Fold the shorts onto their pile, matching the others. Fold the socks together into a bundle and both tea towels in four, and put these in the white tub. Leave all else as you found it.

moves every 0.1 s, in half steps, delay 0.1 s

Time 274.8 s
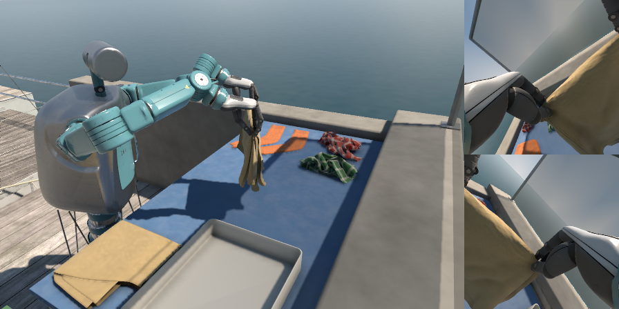C527 R514601490534594501594466504002t516533624i521550626m503549626e424576437 L515601545534594498406534506002t517467624i522451625m508450624e449598608

hold
hold
hold
hold
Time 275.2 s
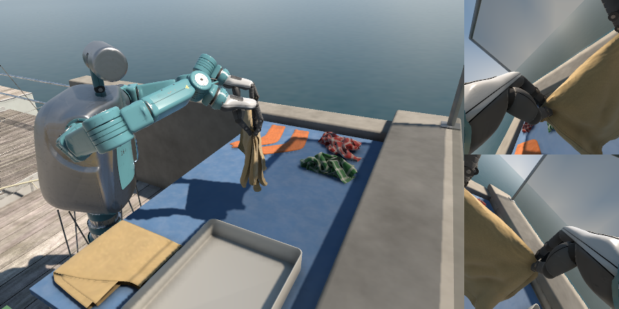C527 R514601490534594501594466504002t516533624i521550626m503549626e424576437 L515601545534594498406534506002t517467624i522451625m508450624e449598608

hold
hold
hold
hold
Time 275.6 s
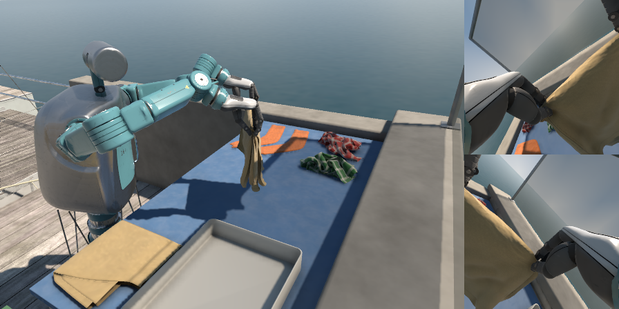C527 R514601490534594501594466504002t516533624i521550626m503549626e424576437 L515601545534594498406534506002t517467624i522451625m508450624e449598608

B496499495
B488496483
B476493469
B466490455
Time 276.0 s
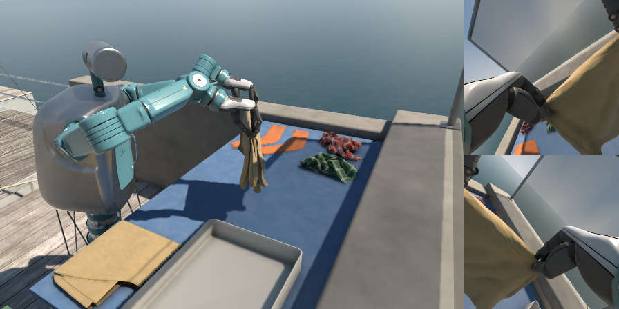C527 R512602487534594500594466502002t516533624i521550626m503549626e420576435 L514602541534594497406534508002t517467624i522451625m508451624e448598605

B457488444
B451487436
B447486431
B446486429
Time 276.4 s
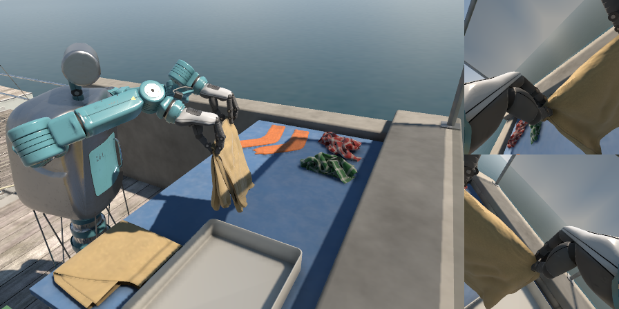C527 R482601457534594495593466487002t515533624i521550626m503549627e383576420 L492602510533594492409534523002t517467624i522451625m508451624e439598584

B447487430
B451488435
B457489444
B466490455
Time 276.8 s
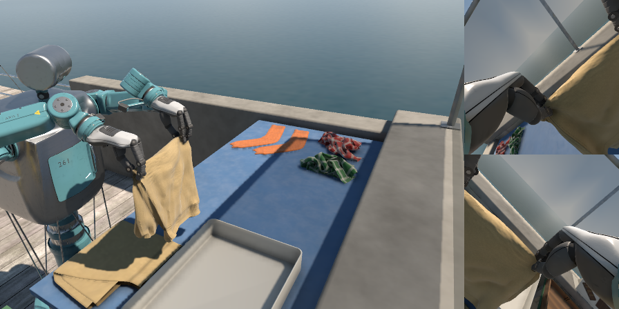C527 R436601426532594488588466467002t514533624i521550625m503549627e332576411 L457601476531594485416534542002t517467624i522451625m508451624e421598559

B476493468
B487496482
hold
hold
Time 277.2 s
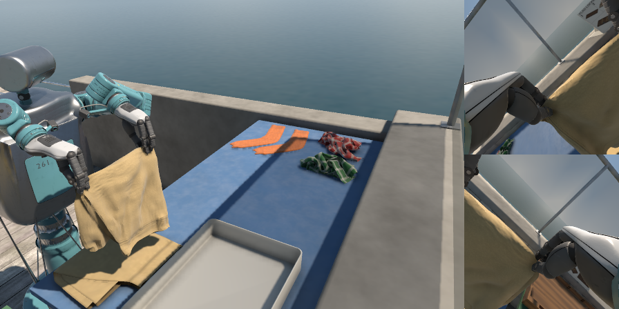C527 R410601415531594485584466458002t514533624i521549625m503549627e306576411 L437601462529594482421534551002t517467624i522451625m508451624e411598549

hold
hold
hold
hold
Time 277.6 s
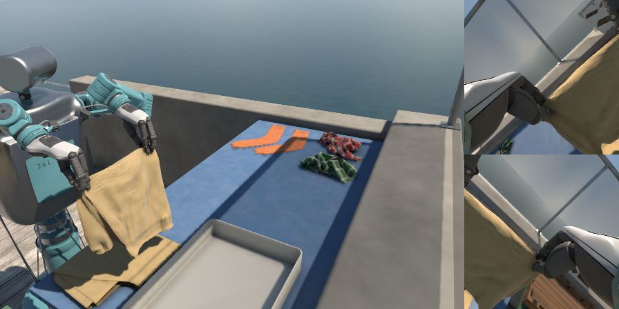C527 R412601415531594485584466458002t514533624i521549625m503549627e307576411 L438601462529594482421534550002t517467624i522451625m508451624e411598549

hold
hold
hold
hold
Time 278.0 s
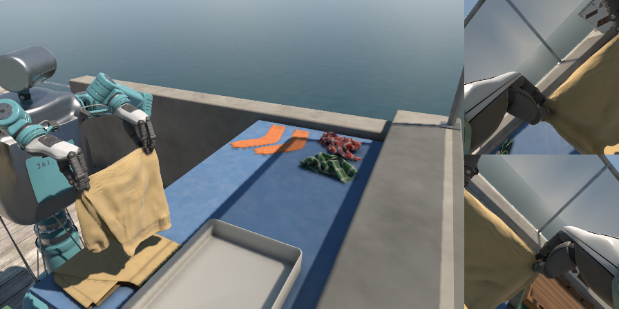C527 R412601415530594484584466458002t514533624i521549625m503549627e307576411 L438601462529594482421534550002t517467624i522451625m508451624e411598549

hold
hold
hold
hold
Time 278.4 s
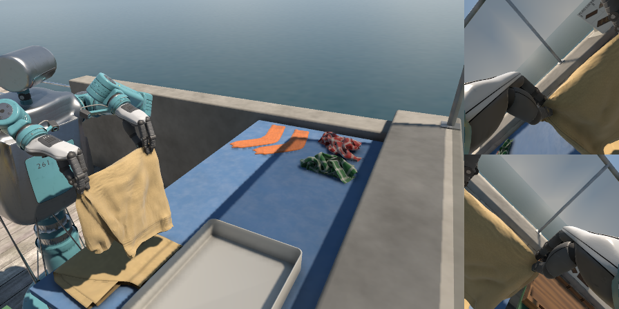C527 R411601415530594484584466458002t514533624i521549625m503549627e307576411 L438601462529594482421534550002t517467624i522451625m508451624e411598549

hold
hold
hold
hold
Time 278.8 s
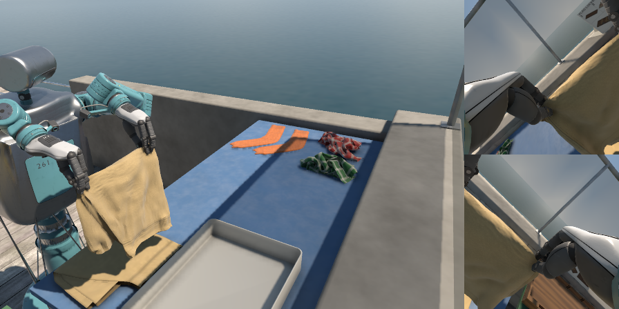C527 R411601415530594484584466458002t514533624i521549625m503549627e307576411 L438601462529594482421534550002t517467624i522451625m508451624e411598549

hold
hold
hold
hold
